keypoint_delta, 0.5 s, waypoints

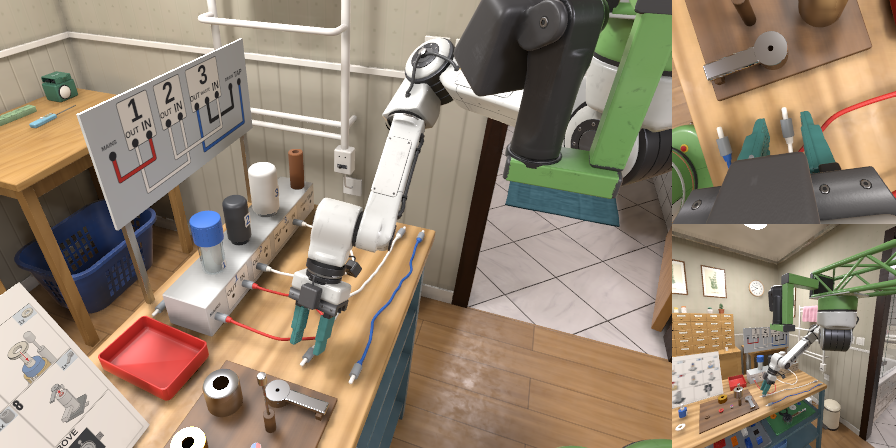R -52 664 567, -23 89 -39, -86 0 50, 38. Base. Camera 712, 0 58 81, 100 0 0

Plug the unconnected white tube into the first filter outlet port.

R501529501499500501499500501 B500500500
